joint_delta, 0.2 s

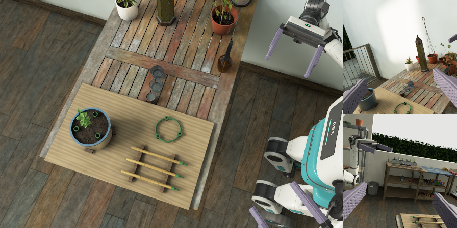R joints 37 50 7 123 -52 70 -24, 357 -135 424, 13 99 -7, 99 -13 3, 128. L joints 15 58 69 131 -62 88 2, 304 314 467, 77 -63 -11, -64 -76 -11, 128. Torso joints 273. Base. Camera 527 488 1285, 14 -34 -93, -93 -36 0

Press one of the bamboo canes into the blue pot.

R487498506504499500494500 L498489503506499504497500 T525
